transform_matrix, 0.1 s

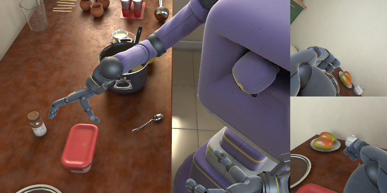R 586 -342 915, 45 36 -82, 69 -72 7, 83, tips 17 -31 90, 26 113 92, 7 113 92. L 472 70 1044, 13 -99 -6, -99 -13 6, 83, tips 17 11 104, 26 -92 107, 7 -92 107. Camera 768 208 1597, -45 -52 -73, -76 65 0
right matrix: 0.564 0.692 0.450 0.586 0.598 -0.718 0.355 -0.342 0.569 0.069 -0.819 0.915; gripper: 0.083; thumb: 0.017 -0.031 0.090; index: 0.026 0.113 0.092; middle: 0.007 0.113 0.092
left matrix: 0.070 -0.989 0.130 0.472 -0.050 -0.134 -0.990 0.070 0.996 0.063 -0.059 1.044; gripper: 0.083; thumb: 0.017 0.011 0.104; index: 0.026 -0.092 0.107; middle: 0.007 -0.092 0.107

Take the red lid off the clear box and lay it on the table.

right matrix: 0.564 0.692 0.450 0.587 0.598 -0.718 0.355 -0.341 0.569 0.069 -0.819 0.910; thumb: 0.017 -0.030 0.091; index: 0.026 0.112 0.093; middle: 0.007 0.112 0.093
left matrix: 0.072 -0.989 0.130 0.473 -0.063 -0.135 -0.989 0.068 0.995 0.063 -0.072 1.037
